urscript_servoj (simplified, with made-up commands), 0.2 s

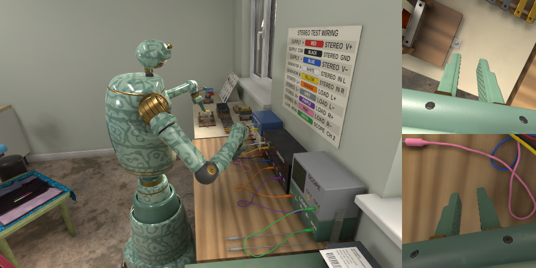R joints 38 30 -40 105 99 -112 -14, 430 -112 71, -7 41 -91, 99 15 -1, 23. L joints 2 60 17 109 91 -101 40, 444 505 160, 39 1 -92, 1 -100 -1, 23. Torso joints 311. Base. Camera 58 -1135 707, 19 89 -41, 97 -24 -7
right: servoj([0.6601, 0.5247, -0.7061, 1.8368, 1.7316, -1.9566, -0.2416])
right: rq_move(203)
left: servoj([0.0270, 1.0523, 0.2965, 1.8961, 1.5914, -1.7710, 0.6970])
left: rq_move(202)
set_torso([0.311])
set_base([0.000, 0.000, 0.0000])

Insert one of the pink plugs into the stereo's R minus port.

right: servoj([0.6927, 0.4950, -0.7637, 1.8270, 1.7868, -2.0068, -0.3184])
left: servoj([0.0263, 1.0522, 0.2974, 1.8962, 1.5916, -1.7709, 0.6965])
set_base([0.000, 0.000, 0.0001])
